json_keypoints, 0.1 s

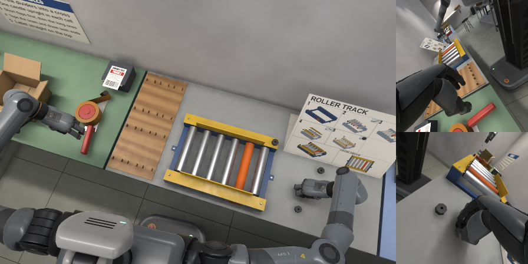R 396 -562 20, -1 0 -100, 15 99 0, 18, tips 17 31 122, 25 66 124, 6 66 124, -13 40 62. L 400 382 210, 1 0 -100, 0 100 0, 43, tips 17 -17 124, 26 -76 125, 6 -76 125, -13 -40 66. Base. Camera 121 -177 1221, 35 8 -93, 21 -98 -1
{"right": {"points": [397.7, -561.7, 139.8, 393.6, -580.9, 19.9, 399.2, -542.8, 19.8], "thumb": [16.7, 31.3, 122.4], "index": [25.3, 66.2, 123.9], "middle": [5.6, 66.2, 123.6], "ring": [-13.2, 40.3, 62.4]}, "left": {"points": [399.2, 381.4, 329.9, 400.0, 413.5, 210.0, 399.8, 350.5, 209.7], "thumb": [16.8, -16.9, 123.5], "index": [26.2, -76.4, 124.6], "middle": [5.6, -76.3, 124.8], "ring": [-13.1, -40.4, 66.3]}, "base": [0.0, 0.0, 0.000]}

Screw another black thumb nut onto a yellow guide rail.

{"right": {"points": [398.8, -561.7, 159.7, 395.8, -573.6, 39.7, 399.3, -550.1, 39.6], "thumb": [20.7, 58.3, 111.4], "index": [24.3, 51.2, 119.9], "middle": [5.6, 51.3, 117.7], "ring": [-13.2, 40.3, 59.4]}, "left": {"points": [399.3, 381.4, 329.9, 400.0, 413.3, 210.1, 399.8, 350.5, 209.8], "index": [26.1, -76.2, 124.6], "ring": [-13.3, -40.3, 66.1]}, "base": [-0.1, 0.0, 0.000]}
